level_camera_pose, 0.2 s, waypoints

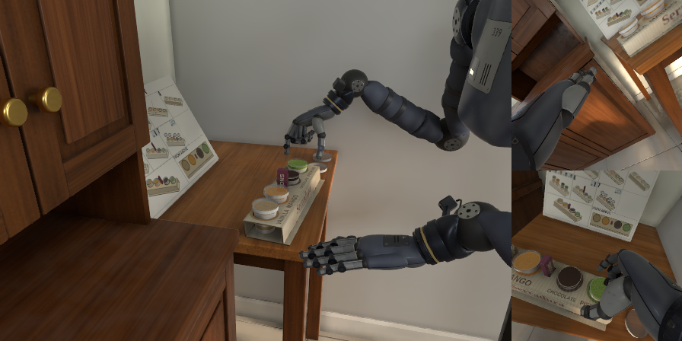R 122 399 1033, -15 92 -37, -93 0 38, 49, tips 15 3 124, 15 90 125, 7 44 74, -10 40 66, -21 39 60. L 175 475 582, -30 95 8, 91 31 -26, 31, tips 55 -104 74, 27 -144 97, 4 -155 100, -18 -145 97, -40 -123 85. Base. Camera 1302, 0 40 92, 100 1 0
R531600508485592463407500538049t500500500i500500500m500500500r500500500l500500500 L544619396470595508591531474031t500500500i500500500m500500500r500500500l500500500 B500500500

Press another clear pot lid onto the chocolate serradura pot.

R536600516479592467415500553049r500500498 L544619396470595508591531473031m500499499r499500500l500501501
